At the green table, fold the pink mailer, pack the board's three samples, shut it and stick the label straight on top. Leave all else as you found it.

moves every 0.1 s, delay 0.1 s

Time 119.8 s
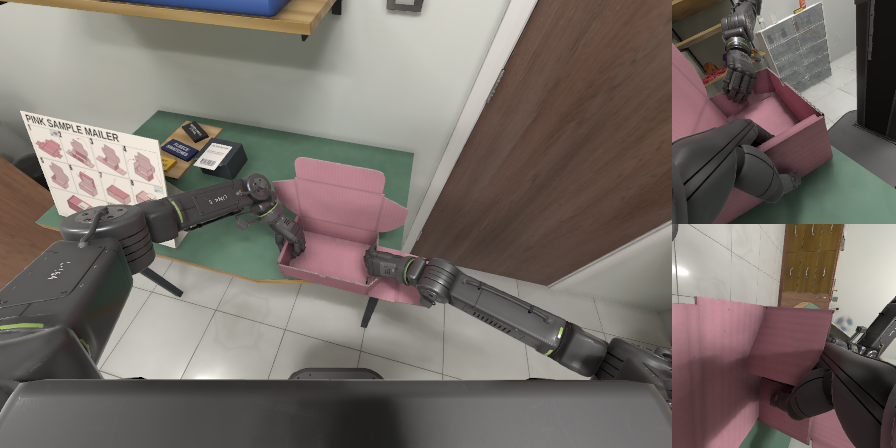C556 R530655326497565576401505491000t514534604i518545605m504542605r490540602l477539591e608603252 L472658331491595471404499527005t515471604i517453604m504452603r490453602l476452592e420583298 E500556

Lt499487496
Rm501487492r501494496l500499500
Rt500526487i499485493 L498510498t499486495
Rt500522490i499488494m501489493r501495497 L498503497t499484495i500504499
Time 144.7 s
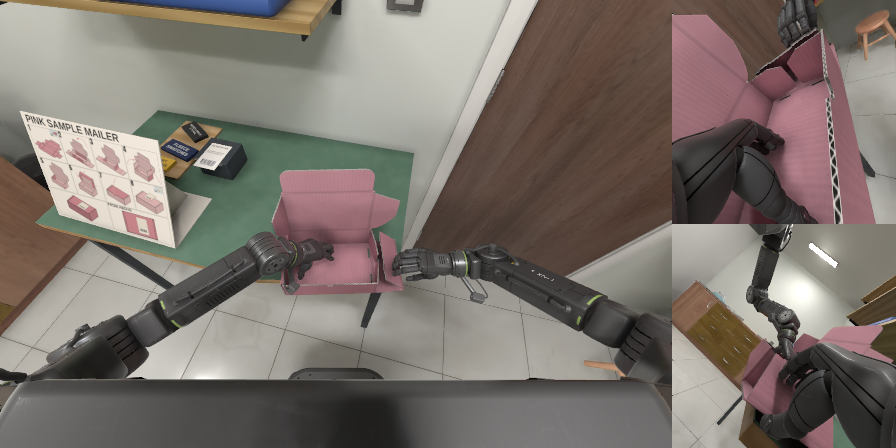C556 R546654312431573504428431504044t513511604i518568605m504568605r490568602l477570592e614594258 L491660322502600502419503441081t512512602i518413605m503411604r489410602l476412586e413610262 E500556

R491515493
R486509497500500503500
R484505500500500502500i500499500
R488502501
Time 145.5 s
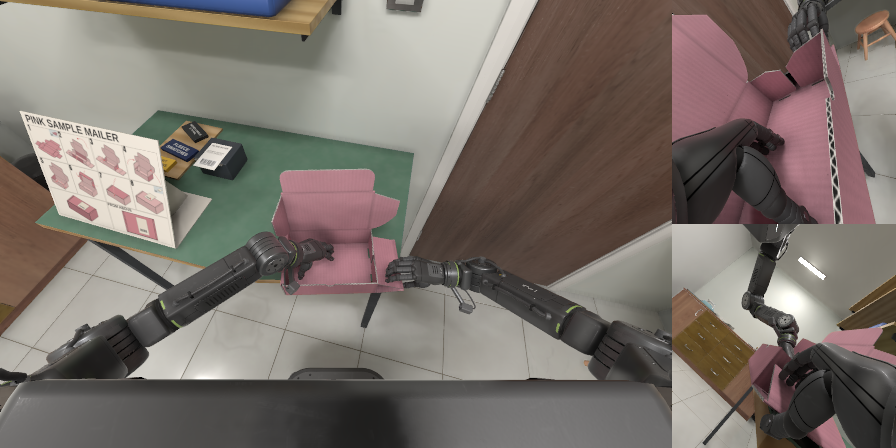C556 R541657310426567505433426504044t513511604i517567605m504568605r490568602l477570592e609600257 L491660322502600502419503441081t512512602i518413605m503411604r489410602l476412586e413610262 E500556

R495489503499500492500
R494489504499500494500i501500500
R494489504500500495500
R494489505500500496500
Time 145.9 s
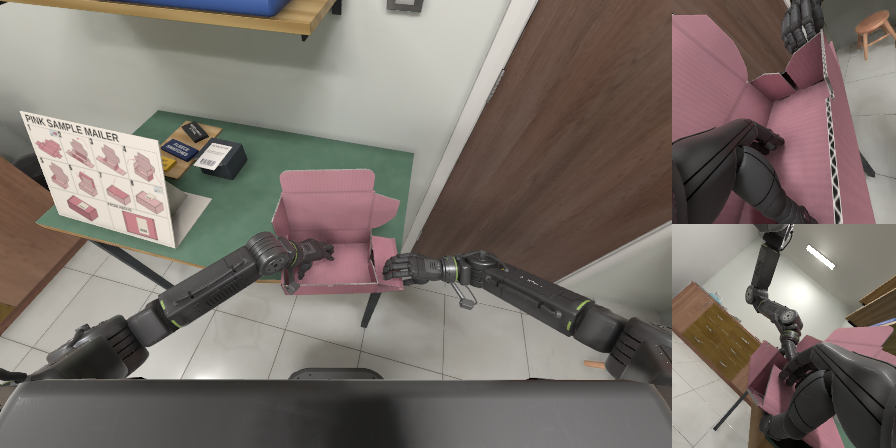C556 R540654310432573504427432505045t513510604i517567605m504568606r490568602l477570592e612596257 L491660322502600502419503441081t512512602i518413605m503411604r489410602l476412586e413610262 E500556

R494489504500500496500t499503500
R495491503t498506500
Rt497508500
Rt497509500
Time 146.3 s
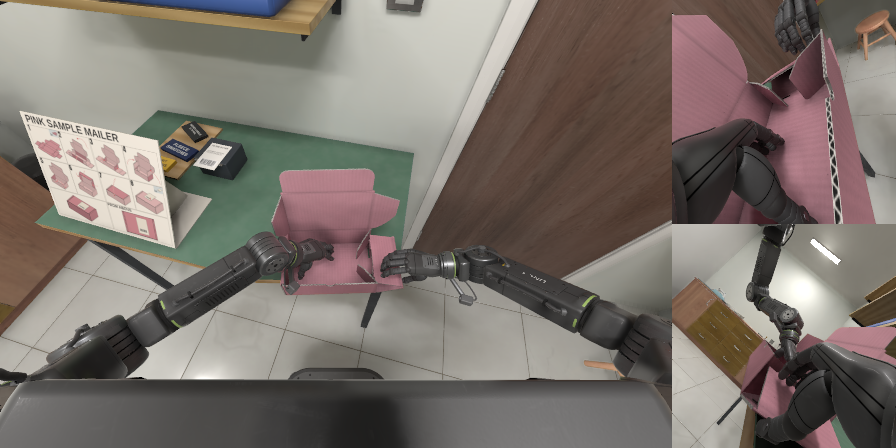C556 R539652311435576504425434505050t515505605i518567605m504568606r490568602l477570592e614594258 L490660322502600502419503441081t512512602i517413605m503411604r489410602l476412586e413610262 E500556

R499498502t496510500
Rt496511499
Rt496512499
R499499502500500501500t496507500i500505500m500505500r500505500l500505500
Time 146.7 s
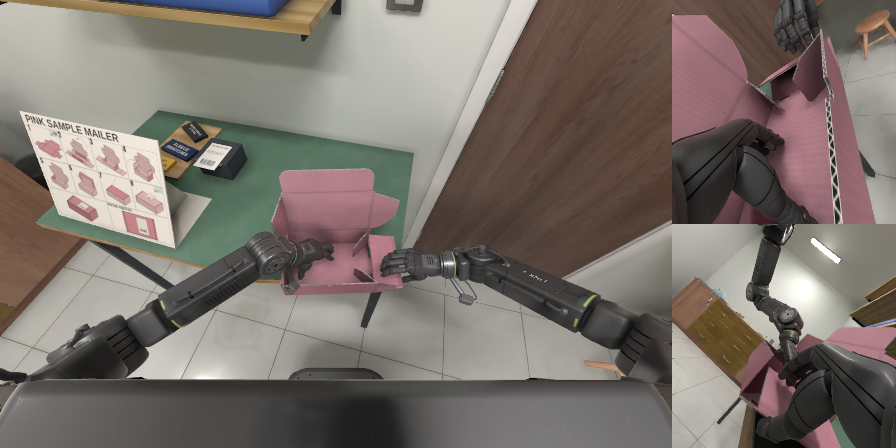C556 R538652311435576504424435505048t514507605i518567605m504568606r490568602l477570592e614594258 L490660322502600502419503441081t512512603i517413605m503411604r489410602l476412586e413610262 E500556

R501501500501500506500t495504500i500506500m500506500r500506500l500506500
R503503499501501512500t495503500
R506505498501502517500t496503500
R507507497501504520500t498502500
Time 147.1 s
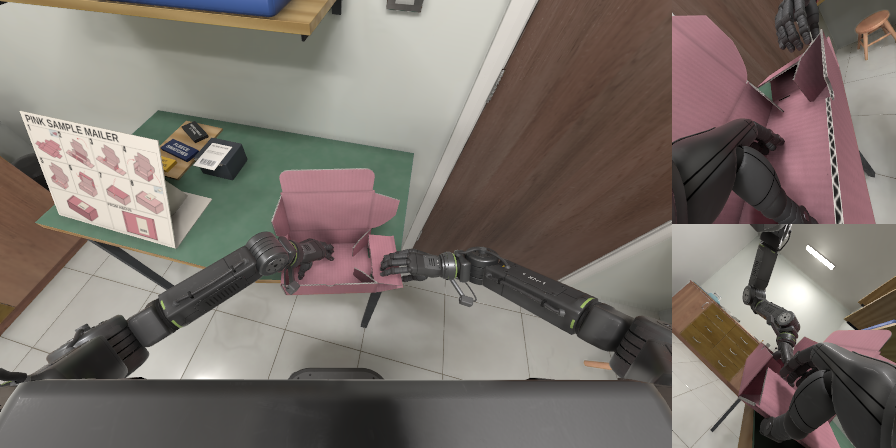C556 R539652311430571505429429505052t510509605i518573605m504573606r490574602l477575592e613595257 L491660322502600502419503441081t512512603i517413605m503411604r489410602l476412586e413610262 E500556

R507506497502506520500t499500500
R507506498502506519500t501499500
R505504499502505514500t502498500m500500499
R503503499
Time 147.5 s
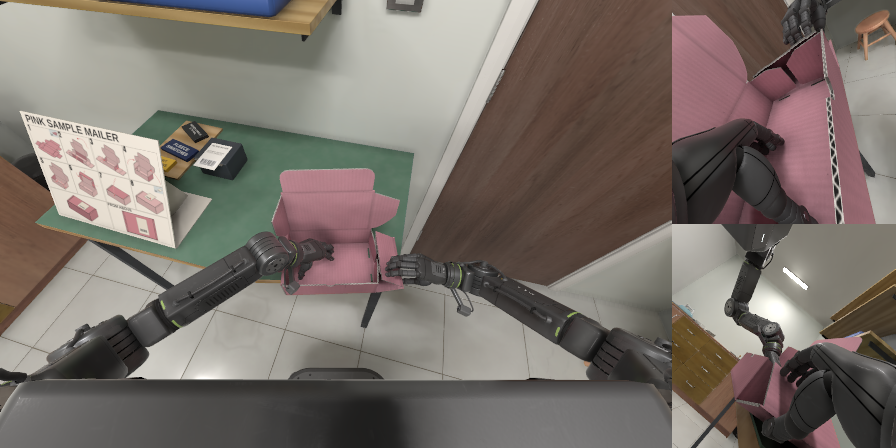C556 R541653310417554510446416507052t509509605i518573605m504574606r490574602l477575592e609601255 L491660322502600502419503441081t513512603i517413605m503411604r489410602l476412586e413610262 E500556

Rt502497500
Rt502497500
hold
hold
Ri499501500
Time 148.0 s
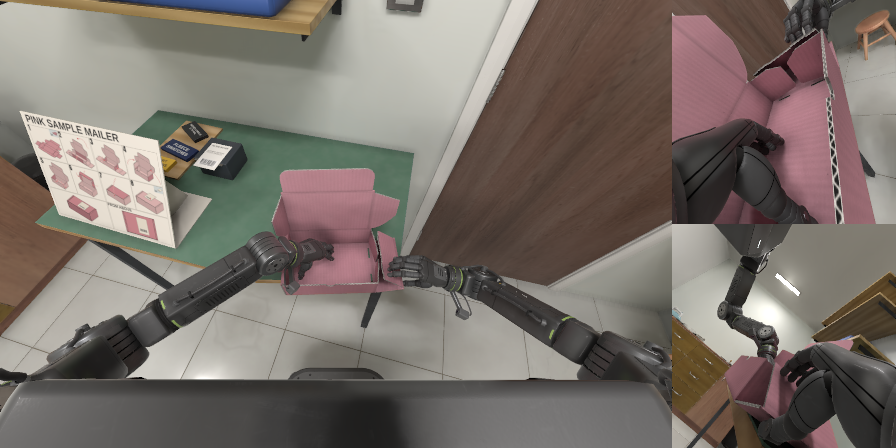C556 R542653310414550512451413507056t512505605i518573605m504574605r490574602l477575592e607604254 L491660322502600502419503441081t513512603i517413605m503411604r489410602l476412586e413610262 E500556

R498498501
R498495501
R497493502
R497493502
R497493501
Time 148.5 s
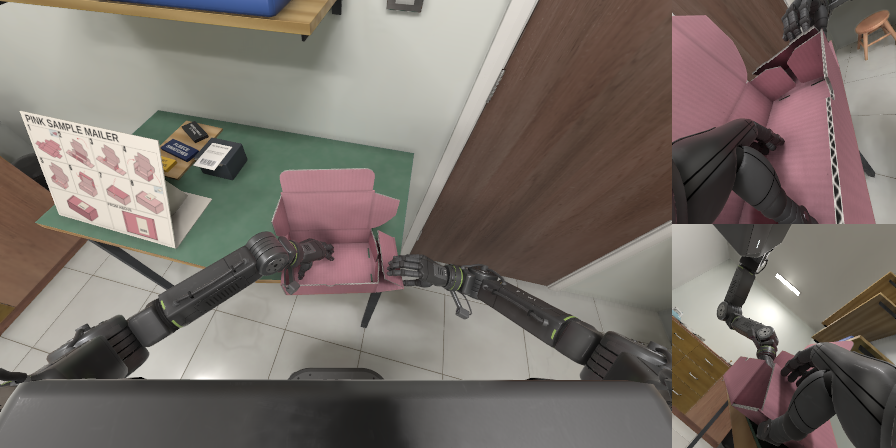C556 R541652310414550512450413507057t513504605i517574605m504574605r490574602l477575592e607603254 L491660322502600502419503441081t513512603i517413605m503411604r489410602l476412586e413610262 E500556

R497493501t500501500i501500501
R497493500
R496493501t500501500i501500500r500499500
R496492501t500506500i500497499m500498500r500495500l500495500
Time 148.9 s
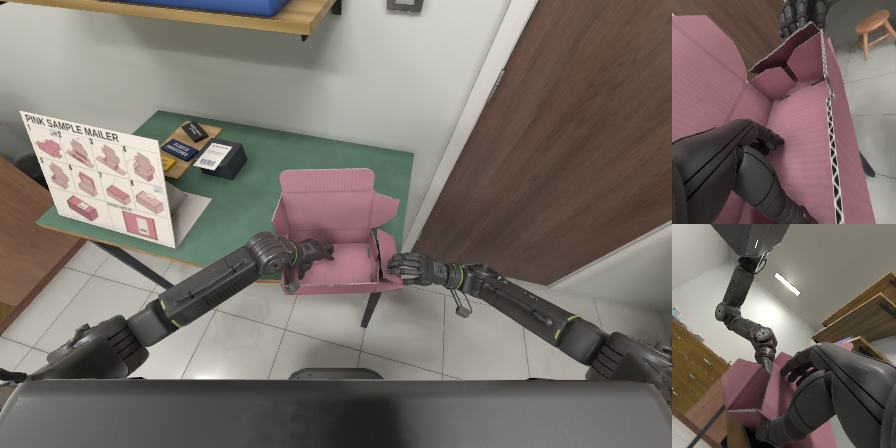C556 R540650311414550512451413507058t513504605i518574606m504574605r490574602l477575592e608602253 L491660322502600502419503441081t513512603i517413605m503411604r489410602l476412586e413610262 E500556

R496493501t500514499i500494499m500496500l500495500
R496492500t501520499i500491500m500495500l500497500
R495493500t500514499i500495500m500497500l499501499
R495493500t500510499i500495500m500495500r500496500l499499498
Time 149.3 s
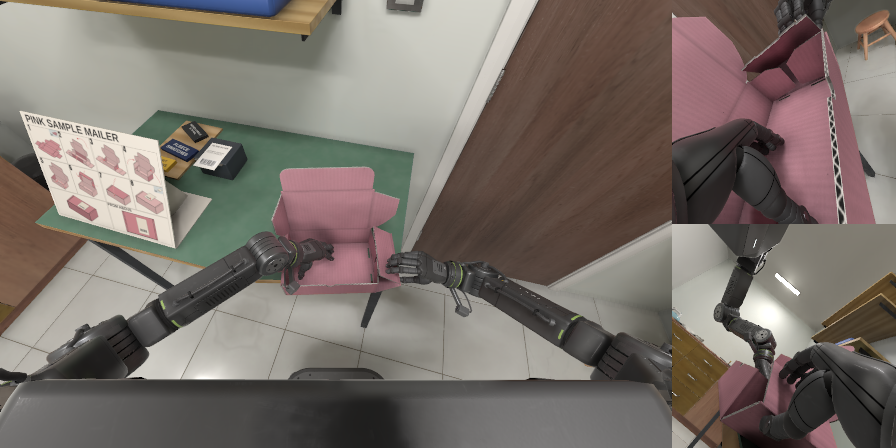C556 R539647311414550512450413507044t513512604i518568605m504570605r490569602l478568593e609601253 L491660322502600502419503441081t513512603i517413605m503411604r489410602l476412586e413610262 E500556

R495494500t500504499m500495500r500492500l499495498
R497495501t500502500
R498497501t500501500r500495500
Rt500501500l500499500
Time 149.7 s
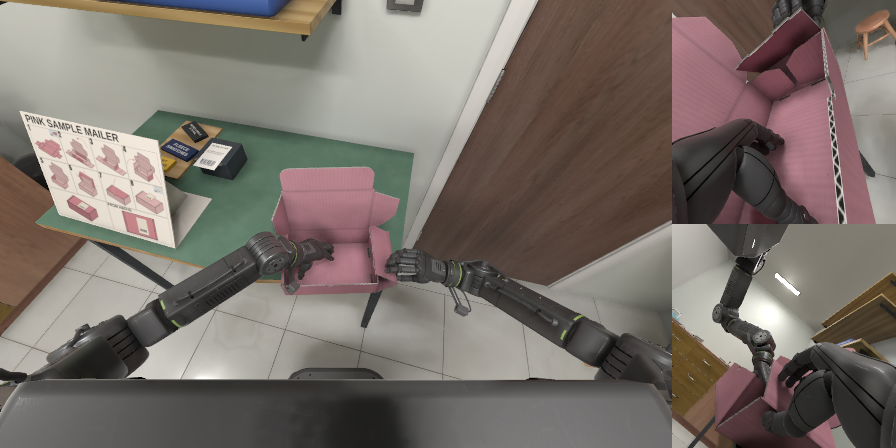C556 R538646310414550512450413507039t513514604i518564605m504565605r490562602l477563592e610601253 L491660322502600502419503441081t513512603i517413605m503411604r489410602l476412586e413610262 E500556

Rt500501500i500501500
hold
Rt500501500m500501500
R497499501500499499500t500501500i500501500l500501500
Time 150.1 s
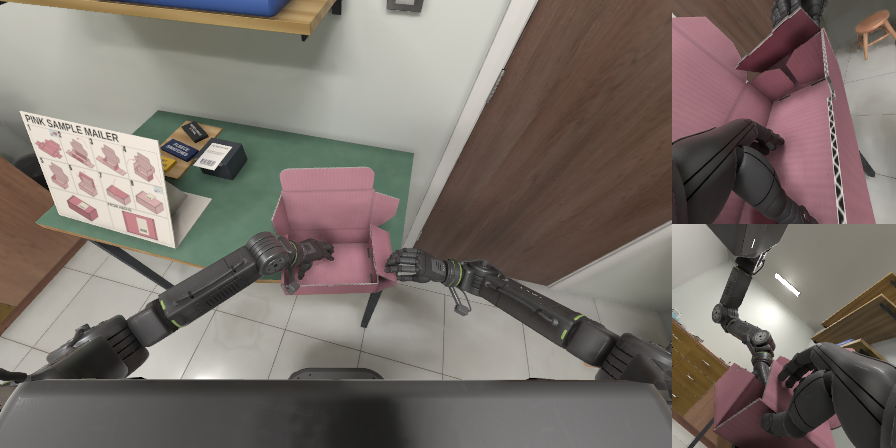C556 R538645311414550512451413507040t513512604i518565605m504565605r490561602l477562592e610600253 L491660322502600502419503441081t512512603i517413605m503411604r489410602l476412586e413610262 E500556

R492496503499498497500t500497500i500505500m500505500r499506501l500506501
R487492506499497495500t500491500i500511500m500510500r500513501l500512500
R483490508499496493500t499490500i500512500m500512500r500514500l500513499
R481491509499495492500t499492500r500512499
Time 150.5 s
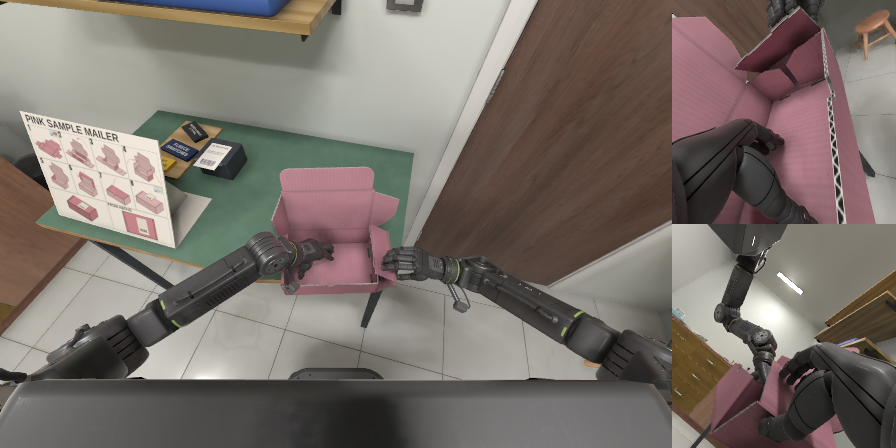C556 R536644311416553510448415507055t513504604i518572605m504572605r490569603l477572592e610600254 L490660322502600502419503441081t512512603i517413605m503411604r489410602l476412586e413610262 E500556

R481493511499495491500t499496500r500507499l500506498
R480496512500494490500
R480498512500494490500t499502500
R480502511500494489500t499505500
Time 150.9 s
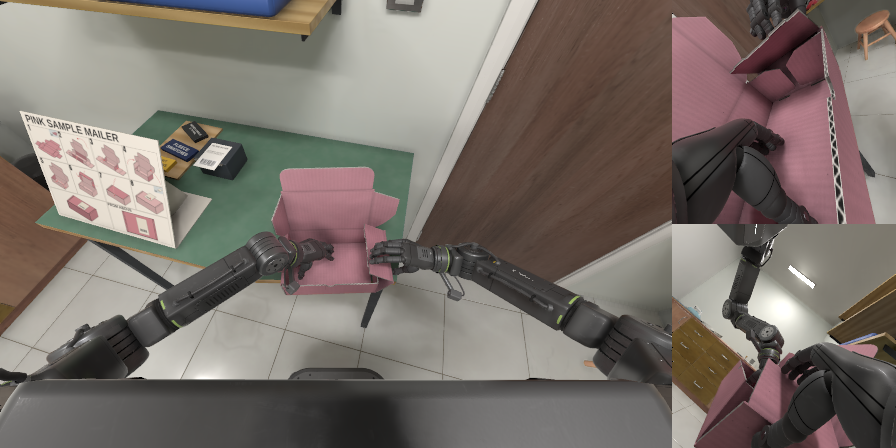C556 R530642314421561505439421504071t513495604i518578605m504578605r490578602l477579590e610598258 L490660322502600502419503441081t512512603i517413605m503411604r489410602l476412586e413610262 E500556

R481504511500495489500t499506501
R483507510500495487500t498506501
R485511508500496484500t498506501
R489512506500497484500
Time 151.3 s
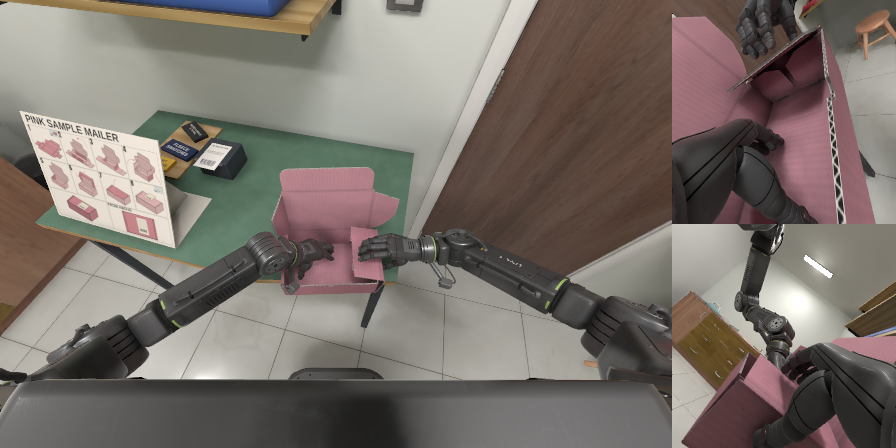C556 R525644317429571500429429500068t513498604i518578605m504578605r490579602l477580590e608597265 L491660322502600502419503441081t512512603i517413605m503411604r489410602l476412586e413610262 E500556

R493510504500498488500
Rt499505500
hold
hold
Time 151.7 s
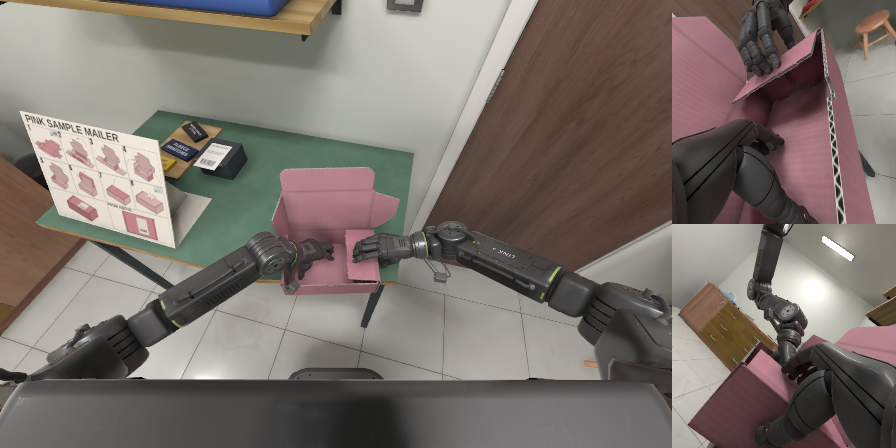C556 R524647318439579498421439498065t513501604i518578605m504578605r490579602l477580590e608594269 L491660322502600502419503441081t512512603i517413605m503411604r489410602l476412586e413610262 E500556

hold
R497505501501500492500i500498500m500498500r500498500l500499501
R496509501501500484500t500502500i500494500m500494500r500495500l500496502
R496513501501500477500t500501500
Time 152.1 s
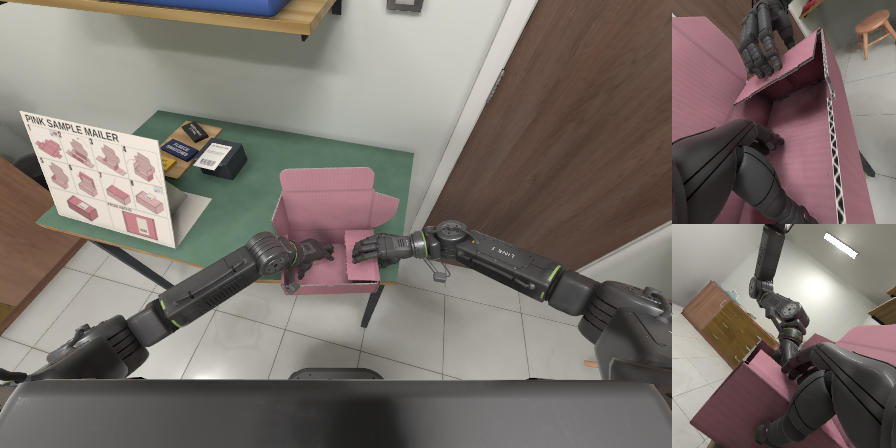C556 R523648318442581499419442498064t513501604i518578605m504578605r490578602l477579590e608594270 L491660322502600502419503441081t512512603i517413605m503411604r489410602l476412586e413610262 E500556

R496514500501500474500i500494500m500495500r500495500l500496501
R498514500501500473500t500502500i500499500m500500501r500495500l500495500
R499513500501501473500t500510500i500496500m500499500r500495500l500496500
R501513501501501473500r500496500l499498499
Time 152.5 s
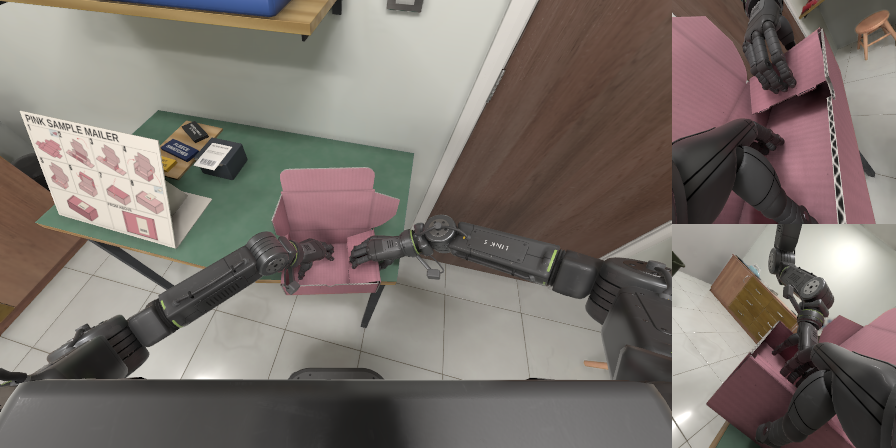C556 R523652318466594499406466497058t513503604i518573605m504573605r490571602l478571593e608588276 L491660322502600502419503441081t513512603i517413605m503411604r489410602l476412586e413611262 E500556

R502512501501501474500t500509500i500495500m500497500r500499500l499499499
R504509501501500479500t500507500i500494500m500495500r500499500l499497498
R505506501500500486500t500506500i500494500m500495500l500497499
R507502501500500495500t500505500i500494500m500495500l500496500
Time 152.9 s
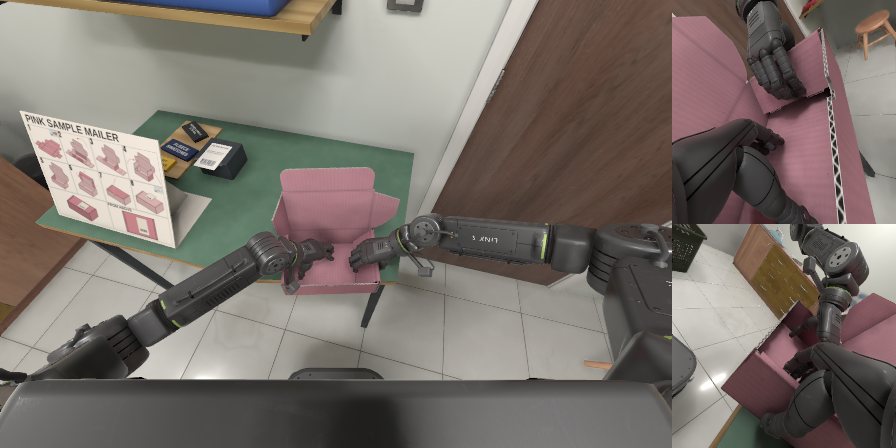C556 R525656318492600500400492498043t513513604i518569605m504570605r490569602l477567592e606579286 L491660322502600502419503441081t513512603i517413605m503411604r489410602l476412586e413610262 E500556

R508500501499500503500t500504500i500494500m500495500r500499500l500497500
R509498501499500508500t500504500i500494500l500496500
Ri500493500m500495500
R505499500500500505500t500504499i500493499m500495499r500499500l500497500
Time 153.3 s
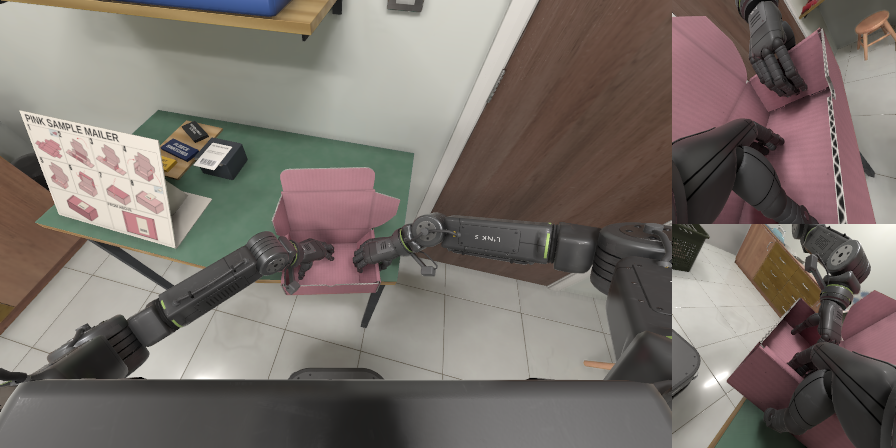C556 R527656318490599500401490498035t513518604i518566605m504566605r490568602l477563592e607578285 L491660322502600502419503441081t513512603i518413605m503411604r489410602l476412586e413610262 E500556

Rt500504499i499493499m500495499l500497500
Rt500505499i499492499m500495499r500499500l500497500
Rt500505499i500492499m500495499r500499500
Rt501506499i500492499m500495500r500498500l500498500
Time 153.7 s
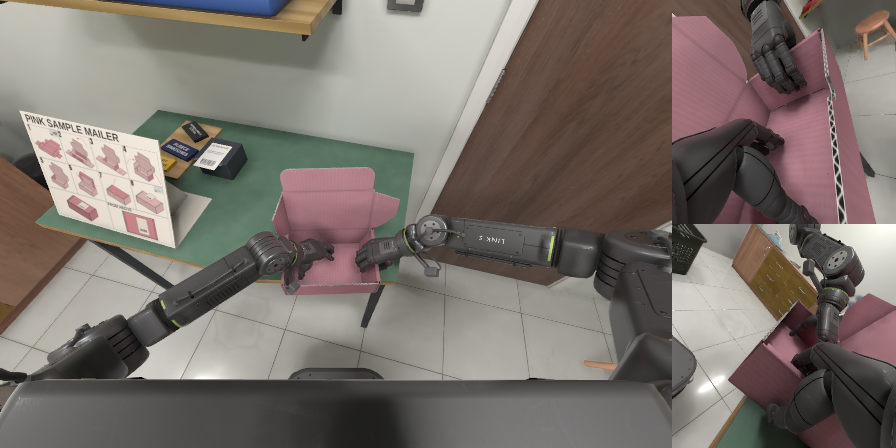C556 R527656318487599500401487498027t513523603i517562605m504563605r490567602l477559592e608579283 L491660322502600502419503441081t513512603i518413605m503411604r489410602l476412586e413610262 E500556

R500500500t501507499i500491499m500495500l500497500 L500500500500500500500
Rt501507498i500491498m500495499r500498500
Rt501508498i500490498m500494499r500498500l500497500
Rt501510497i500490498m500494499r500498500l500497500
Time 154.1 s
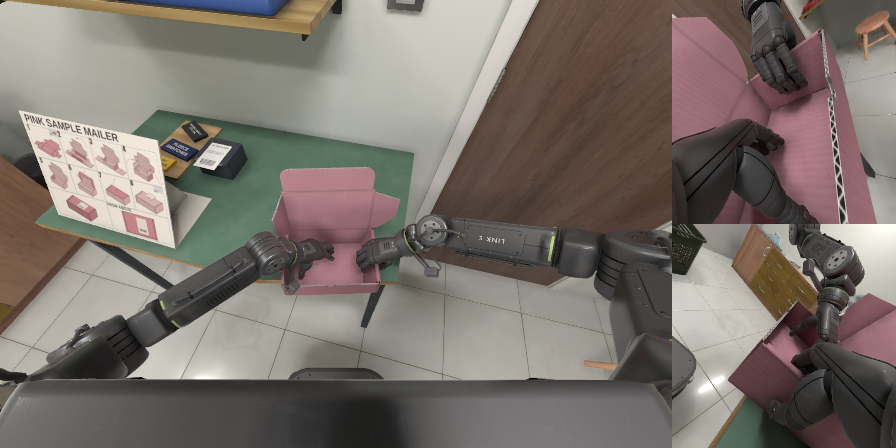C556 R527656318487599500401487498021t513526603i518559605m504560605r490565602l477557592e608579283 L491660322502600502419503441081t513511603i518413605m503412605r489410602l476412586e413610261 E500556

Rt501512497i499490498r500498500l500499500
R501499499t501514496i499490498m500494499r500498500 L499503498
R503498499500500503500t501516495i499489497m500494498r500497500l500499500 L497508497499500501500
R504497499500500504500t501517494i500488497m500493498 L496511496498500502500
R504497499500500504500t501518493i500487496m500492497r500497499 L496512496
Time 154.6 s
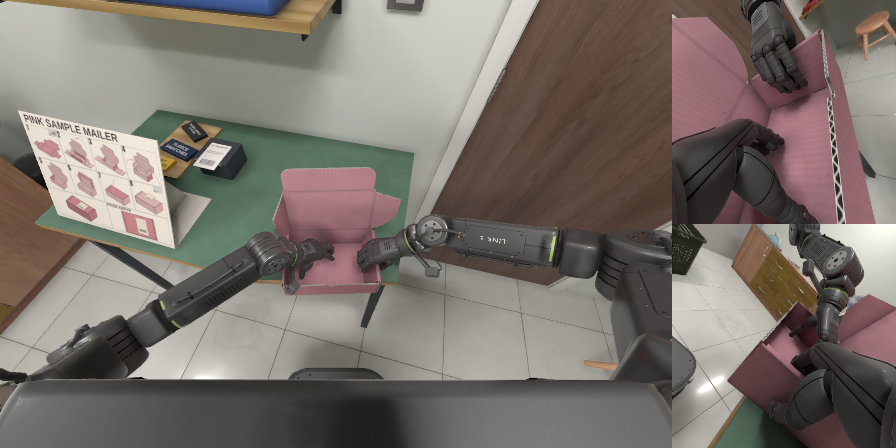C556 R528656318486599500401486498020t513526603i517558605m504558606r490563602l477556592e608579282 L491660322502600502419503441081t513511603i518413605m503411605r489410602l476412586e413610261 E500556

Rt502519493i500485496m500491497r500497499
R502498500
Rt502520492i499483495m500490496r500498500l501497499
hold
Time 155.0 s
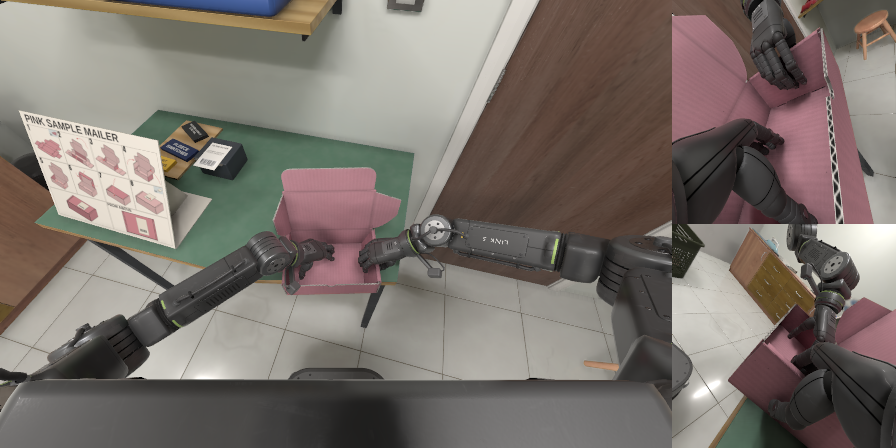C556 R528656318483599500401483497019t513527603i518559606m503559606r490560601l477557592e609580281 L491660322501600502419502441081t512509603i518412605m503409604r489410602l476412586e414610262 E500556

Rt502521491i499482494m501489496r500498500
R502498500500500501500t503522490i499481494l500498500
R502498500500500502500t503523490m501488496r500497500
R502498500500500503500t503524489i499480494
R502498500500500504500t503525488i500479493m500487495
